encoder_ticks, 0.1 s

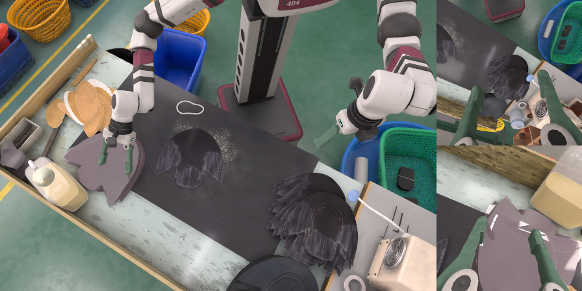R joints -18 58 81 28 -27 -135, 352 -662 59, 60 -41 -69, -57 -82 -1, 79. L joints 91 -5 32 -162 115 -149, 523 -64 307, 0 0 -100, 0 100 0, 100. Torso joints 736. Camera 737 -430 993, -36 10 -93, 25 97 0
1844,2705,2971,2368,1735,514,79,3084,1993,2410,206,3355,352,100,736

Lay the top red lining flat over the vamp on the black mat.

1885,2666,2901,2386,1761,443,79,3084,1993,2409,206,3356,352,100,736
